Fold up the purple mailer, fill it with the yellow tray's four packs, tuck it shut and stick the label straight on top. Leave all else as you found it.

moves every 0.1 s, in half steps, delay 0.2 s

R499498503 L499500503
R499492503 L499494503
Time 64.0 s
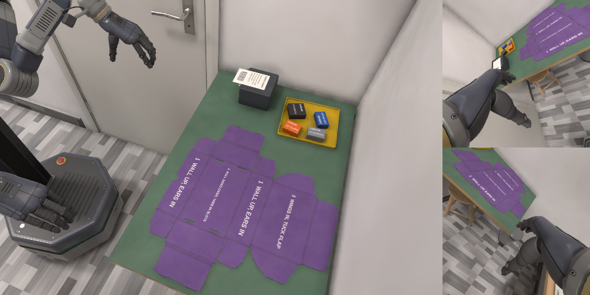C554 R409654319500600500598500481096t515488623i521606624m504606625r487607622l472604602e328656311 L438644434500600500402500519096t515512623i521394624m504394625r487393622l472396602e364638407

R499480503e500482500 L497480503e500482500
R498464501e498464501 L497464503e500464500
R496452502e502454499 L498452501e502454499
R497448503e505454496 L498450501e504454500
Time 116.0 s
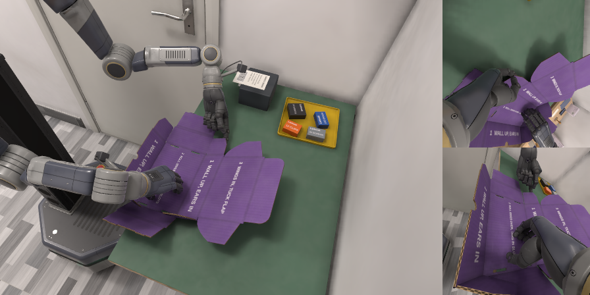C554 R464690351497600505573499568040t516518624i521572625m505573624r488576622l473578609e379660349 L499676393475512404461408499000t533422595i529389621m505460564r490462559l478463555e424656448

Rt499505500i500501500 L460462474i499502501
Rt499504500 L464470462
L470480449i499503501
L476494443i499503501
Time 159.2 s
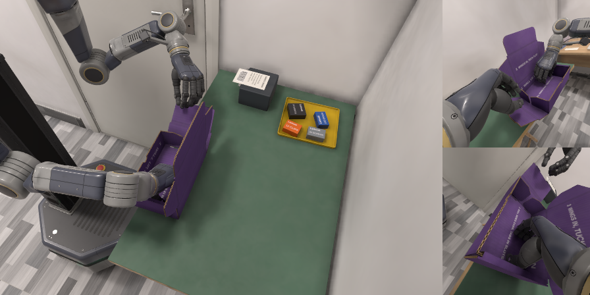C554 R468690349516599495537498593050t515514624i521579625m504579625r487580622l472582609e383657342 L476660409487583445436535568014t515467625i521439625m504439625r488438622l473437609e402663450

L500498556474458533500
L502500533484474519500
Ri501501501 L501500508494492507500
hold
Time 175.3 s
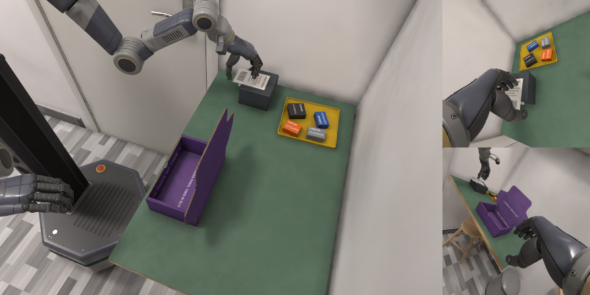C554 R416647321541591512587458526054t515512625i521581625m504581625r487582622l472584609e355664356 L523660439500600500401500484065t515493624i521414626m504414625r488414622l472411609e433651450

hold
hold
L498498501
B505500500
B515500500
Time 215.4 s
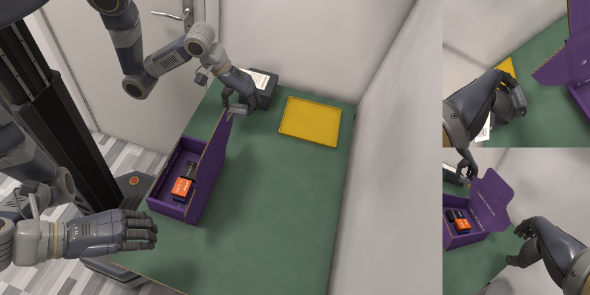C554 R462647303541591512587458525054t515512625i521581625m504581625r487582622l472584609e401664338 L515663405501600500402501521051t515487625i521421626m504421625r487426622l473425610e441664435

L400504429501506502500
L435504394501512502500
L464506377501514502500t499488499i500507499m500504500
L481514377499516503500
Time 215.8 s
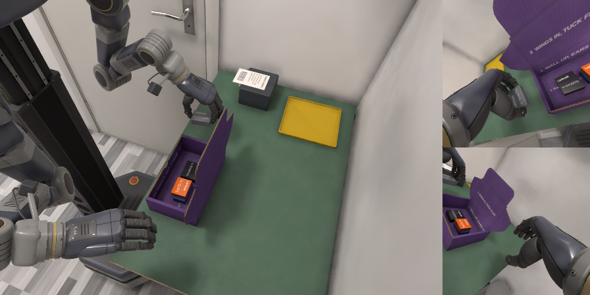C554 R462647303541591512587458525054t515512625i521581625m504581625r487582622l472584609e401664337 L490664394501600500403501523051t515487625i521421626m504421625r487426622l473425610e419661440

L486528390499516503500
L487548420499512503500
L492568460
L494572489
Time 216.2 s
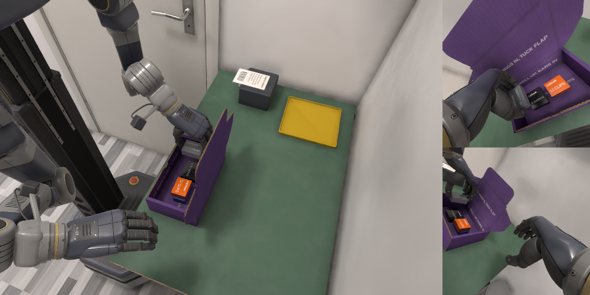C554 R462647303541591512587458525054t515512625i521581625m504581625r487582622l472584609e401664337 L486668369500600501406500533051t514487625i521422626m504421626r487426622l473425610e438664437

L496554501
L499532503
L501514502499500498500
hold
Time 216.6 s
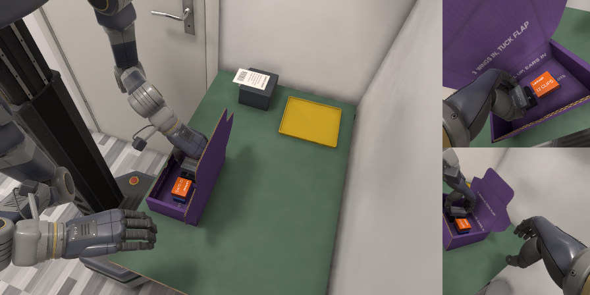C554 R462647303541591512587458525054t515512625i521581625m504581625r487582622l472584609e401664338 L485681366499600500406499534051t514487625i521422625m504421626r487426622l473425610e432664439

Lt502487499
hold
hold
hold
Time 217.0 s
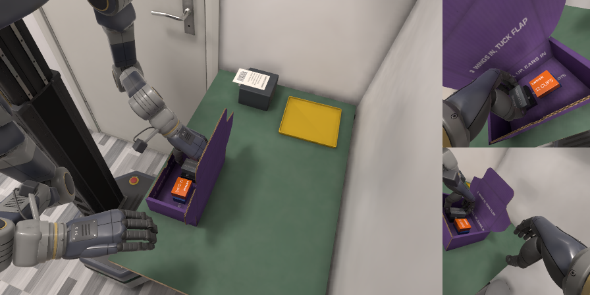C554 R462647303541591512587458525054t515512625i521581625m504581625r487582622l472584609e401664337 L486682366500600500406500534051t514488625i521422625m504421626r487426622l473425610e431664440

L499502503
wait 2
Lt501490499i500505499m500503499
Lt500496500i500502500m500501500
Lt500501500i500499500m500499500r500499500l500499500
Lt500502500i500498500m500498500r500498500l500498500
Lt500503500i500497500m500497500r500496500l500496500
Lt500504500i500496500m500496500r500495500l500495500
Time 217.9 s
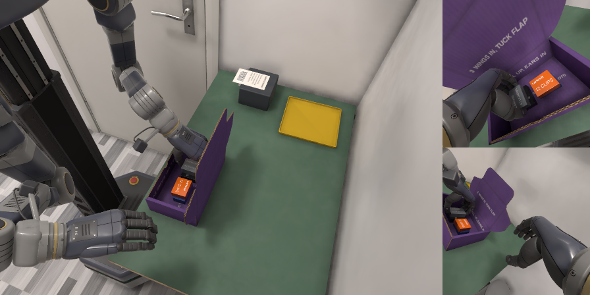C554 R462647303541591512587458525054t515512625i521581625m504581625r487582622l472584609e401664337 L486683366500600500406500534053t515489625i521421625m504420626r487426622l473425610e430663440

Lt500506500i500492500m500492500r500486500l500488500
hold
Lt500502500l500494499
Lr500498499l500498499
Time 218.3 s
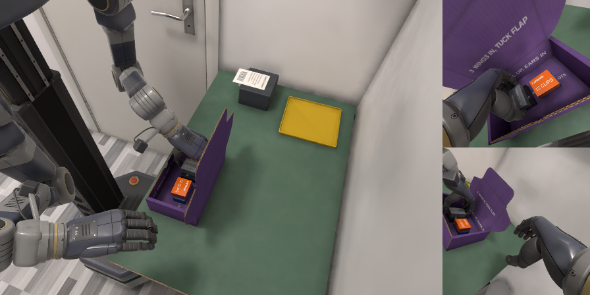C554 R462647303541591512587458525054t515512625i521581625m504581625r487582622l472584609e401664337 L486683366500600500406500534063t515493625i521415625m504415626r487418622l473416610e430663440

hold
hold
R498492518505488492500t500507500i500492500m500492500r500492500l500492500 L496468506
R495484532508478482500t500512500i500488500m500488500r500488500l500488500 L495436515
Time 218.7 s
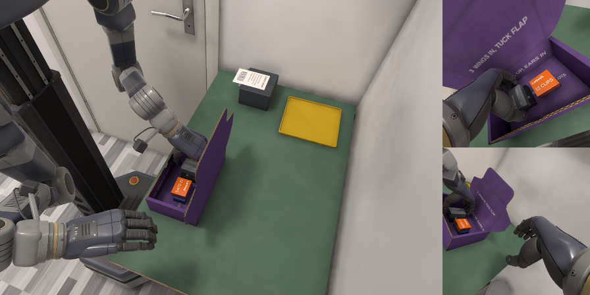C554 R462647303541591512587458525054t515512625i521581625m504581625r487582622l472584609e401664337 L486683366500600500406500534069t514495625i521411625m504411626r487411621l473413610e430663440

R494482536509474479500t500511500m500493500r500493500l500490500 L496418534500498500500
R495484538512472481500t500504500m500495500r500495499 L497418559500494500500
R495484538512472481500i500499500m500499500 L507446598500488500500
R495484538511474479500t501506498i500497499m500496499 L519478630501484502500
